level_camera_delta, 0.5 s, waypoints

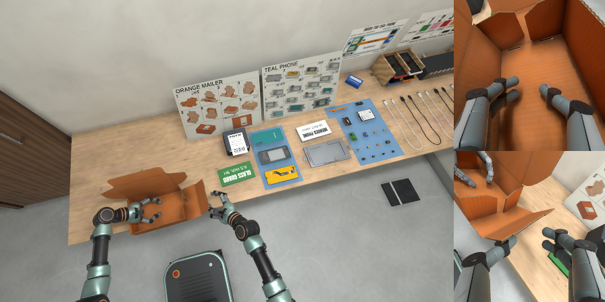R -93 996 187, -61 55 57, 42 -39 82, 40, tips 0 -29 146, 12 28 146, -12 28 147. L -360 1068 164, 67 70 26, 9 27 -96, 32, tips 0 24 146, 12 -24 147, -12 -25 147. Base. Camera 1094, -3 92 39, 100 3 0

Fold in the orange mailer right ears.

R467477500472514526499t500501500m500500500 L500513499501500502510t500510502i500500500m500500500 B500500500
